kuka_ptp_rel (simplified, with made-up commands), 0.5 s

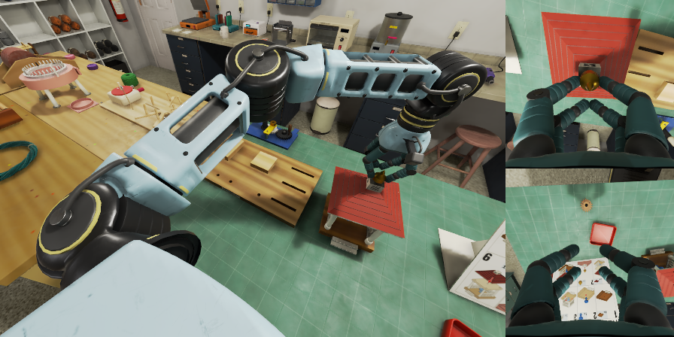R joints 146 80 -121 112 -71 109 114, 379 -369 320, 0 0 -100, -17 99 0, 26, tips 19 -22 131, 19 21 131, -19 22 131, -19 -21 131. L joints 108 10 -105 62 -70 88 162, 556 44 235, 0 0 -100, -39 92 0, 21, tips 19 18 130, 19 -19 131, -19 -8 127, -19 7 127. Torso joints 751. Base. Camera 112 52 590, 49 46 -74, 68 -73 0

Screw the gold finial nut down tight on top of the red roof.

R: PTP_REL {A1 -0.02, A2 -0.06, A3 0.00, A4 -0.03, A5 0.02, A6 -0.03, A7 0.02}
R: GRIP(26.0)
L: PTP_REL {A1 -2.35, A2 -2.51, A3 3.79, A4 -2.65, A5 -3.26, A6 2.01, A7 -48.48}
L: GRIP(6.1)
L: SET_thumb({thumb_x 0.0, thumb_y -1.8, thumb_z -0.4})
L: SET_index({index_x 0.0, index_y 1.5, index_z -0.7})
L: SET_middle({middle_x 0.0, middle_y 2.1, middle_z -0.9})
L: SET_ring({ring_x 0.0, ring_y -2.4, ring_z -1.2})
